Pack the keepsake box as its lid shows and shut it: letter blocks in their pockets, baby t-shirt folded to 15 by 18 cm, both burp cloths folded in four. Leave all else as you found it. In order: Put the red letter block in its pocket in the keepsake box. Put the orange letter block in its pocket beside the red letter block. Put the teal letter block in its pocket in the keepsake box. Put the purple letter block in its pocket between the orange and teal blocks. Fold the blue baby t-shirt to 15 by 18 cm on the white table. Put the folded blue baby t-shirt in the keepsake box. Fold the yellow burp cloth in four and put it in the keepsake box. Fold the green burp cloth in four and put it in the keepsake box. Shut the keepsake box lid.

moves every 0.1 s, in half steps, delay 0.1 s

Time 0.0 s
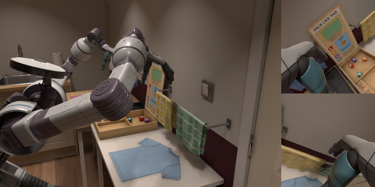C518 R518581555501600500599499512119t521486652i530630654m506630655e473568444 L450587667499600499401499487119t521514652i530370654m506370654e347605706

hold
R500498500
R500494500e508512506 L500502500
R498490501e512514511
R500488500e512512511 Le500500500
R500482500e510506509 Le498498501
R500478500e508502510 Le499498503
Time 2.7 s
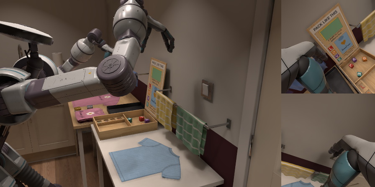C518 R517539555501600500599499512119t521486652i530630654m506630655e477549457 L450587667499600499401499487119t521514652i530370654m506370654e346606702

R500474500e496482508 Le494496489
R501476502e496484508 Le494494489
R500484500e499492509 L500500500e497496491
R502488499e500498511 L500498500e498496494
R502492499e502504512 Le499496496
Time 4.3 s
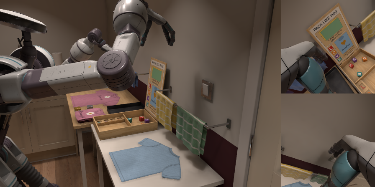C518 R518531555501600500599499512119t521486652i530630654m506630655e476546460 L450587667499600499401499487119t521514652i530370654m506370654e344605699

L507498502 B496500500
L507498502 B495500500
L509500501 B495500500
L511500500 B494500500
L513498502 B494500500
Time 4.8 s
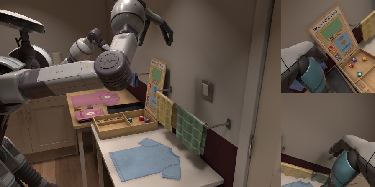C518 R515531555501600500599499512119t521486652i530630654m506630655e474546460 L450587667499600499401499487119t521514652i530370654m506370654e342603699

L513498502 B493500500
L513498502 B492500500
L515500501 B492500500
L516498503 B491500500
L518500502 B491500500
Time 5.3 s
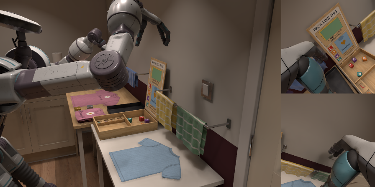C518 R512531554501600500599499512119t521486652i530630654m506630655e470546460 L450587667499600499401499487119t521514652i530370654m506370654e339599700

L520502502 B490500500
L520498502 B490500500
L520498504 B490500500
L520500504 B490500500
L520500504 B489500500
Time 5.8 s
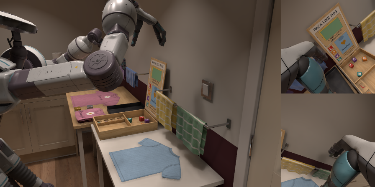C518 R506531553501600500599499512119t521486652i530630654m506630655e465546459 L450587667499600499401499487119t521514652i530370654m506370654e334592701

L522498503 B489500500
L522498501 B489500500
L520498502 B489500500
L520500504 B489500500
L522500503 B489500500
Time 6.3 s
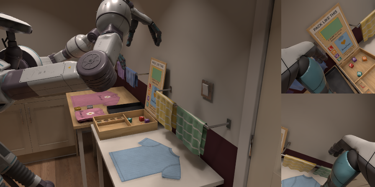C518 R500531553501600500599499512119t521486652i530630654m506630655e459546458 L450587667499600499401499487119t521514652i530370654m506370654e329584702

L522500503 B489500500
L522500503 B489500500
L520500504 B489500500
L520500504 B490500500
L520500502 B490500500
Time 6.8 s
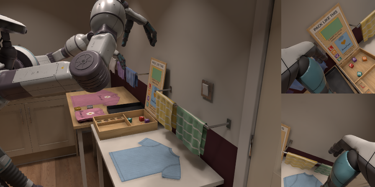C518 R494531552501600500599499512119t521486652i530630654m506630655e453546458 L449587667499600499401499487119t521514652i530370654m506370654e327580702

L520500502 B490500500
L518500502 B491500500
L515500501 B492500500
L515500501 B492500500
L516500503 B492500500
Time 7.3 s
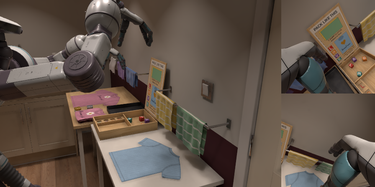C518 R490531551501600500599499512119t521486652i530630654m506630655e449546457 L449587667499600499401499488119t521514652i530370654m506370654e329585700

L513500502 B493500500
L511500502 B494500500
L511500500 B494500500
L511500500 B495500500
L509500501 B496500500
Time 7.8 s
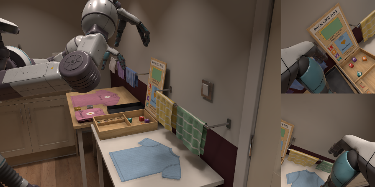C518 R486531551501600500599499512119t521486652i530630654m506630655e445546456 L449587667499600499401499488119t521514652i530370654m506370654e330588698

L507500502 B497500500
L506500500 B497500500
L504500501
hold
hold
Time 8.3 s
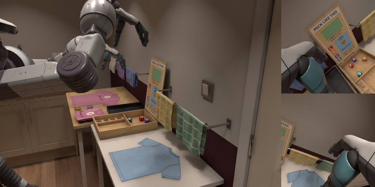C518 R485531551501600500599499512119t521486652i530630654m506630655e443546456 L449587667499600499401499488119t521514652i530370654m506370654e330589698

hold
hold
Li498500500m500515500
Li495500500m500548488
Li493500499m502569459
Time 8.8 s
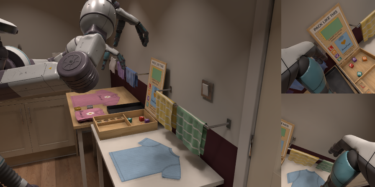C518 R485531551501600500599499512119t521486652i530630654m506630655e443546456 L449587667499600499401499488118t521514652i529370654m506380655e330589698

Li494500499m503555442
Lm503526454
hold
Lm500501494
Lm500500498
